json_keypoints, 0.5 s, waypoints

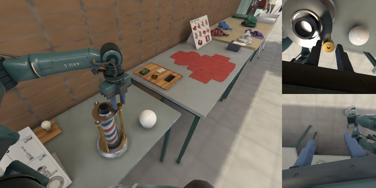R 330 -310 431, -1 0 -100, -100 9 1, 64. L 427 259 282, 0 0 -100, 94 -34 0, 32. Base. Head 22 41. Camera 107 32 670, 70 28 -66, 38 -93 0
{"right": {"points": [330.3, -310.3, 550.7, 371.6, -314.3, 430.5, 287.7, -306.6, 430.9]}, "left": {"points": [426.9, 259.0, 401.9, 450.9, 250.0, 281.9, 402.3, 267.6, 281.9]}, "base": [0.0, 0.0, 0.000], "head": [0.386, 0.721]}

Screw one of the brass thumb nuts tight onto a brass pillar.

{"right": {"points": [330.2, -310.3, 550.5, 371.5, -314.3, 430.3, 287.7, -306.6, 430.8]}, "left": {"points": [426.6, 259.2, 402.1, 446.0, 276.0, 282.1, 407.3, 241.7, 282.2]}}
